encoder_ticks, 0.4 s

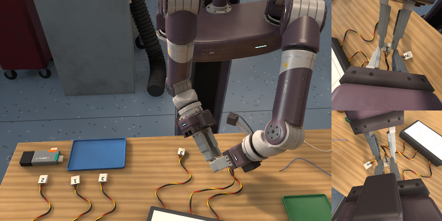R joints 12 16 84 91 -26 -67 -24, 417 -172 59, 81 24 -54, 43 -86 26, 20. L joints -29 66 21 47 -141 -60 -153, 446 -159 49, -35 -43 -83, -43 87 -26, 33. Torso joints 787. Camera 869 -406 707, -70 16 -69, 22 98 -1
2182,2229,3004,3078,1753,1286,1779,20,1723,2803,2282,2580,441,1368,302,33,787

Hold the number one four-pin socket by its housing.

2182,2229,3004,3078,1753,1286,1779,0,1722,2805,2280,2578,440,1367,304,3,787
